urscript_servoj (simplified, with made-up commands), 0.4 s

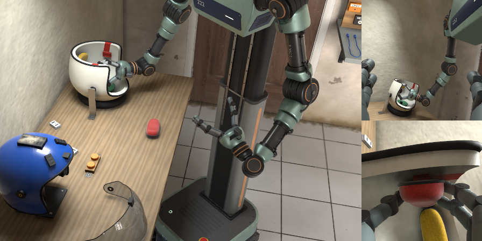R joints -25 21 46 23 70 18, 290 -488 177, 97 -21 8, -11 -12 99, 46, tips 0 -31 144, 12 34 146, -12 29 146. L joints -16 16 72 130 -111 -13, 250 154 346, -3 -88 47, -97 14 21, 126, tips 0 75 145, 12 -74 147, -12 -74 147. Torso joints 945. Base. Camera 1267 989 1321, -56 -55 -62, -73 68 7
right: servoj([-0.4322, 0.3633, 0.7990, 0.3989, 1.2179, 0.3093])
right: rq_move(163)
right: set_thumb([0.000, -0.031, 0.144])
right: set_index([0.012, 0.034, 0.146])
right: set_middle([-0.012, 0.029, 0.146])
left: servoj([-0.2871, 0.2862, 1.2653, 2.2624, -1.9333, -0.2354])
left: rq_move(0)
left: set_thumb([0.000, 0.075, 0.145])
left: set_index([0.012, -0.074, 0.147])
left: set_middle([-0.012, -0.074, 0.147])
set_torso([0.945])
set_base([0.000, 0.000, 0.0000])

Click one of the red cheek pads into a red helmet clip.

right: servoj([-0.4213, 0.3717, 0.7563, 0.3883, 1.2471, 0.3321])
right: rq_move(193)
right: set_thumb([0.000, -0.001, 0.133])
right: set_index([0.012, 0.006, 0.139])
right: set_middle([-0.012, 0.009, 0.141])
left: servoj([-0.2901, 0.2849, 1.2703, 2.2606, -1.9307, -0.2351])
set_base([0.000, 0.001, 0.0013])
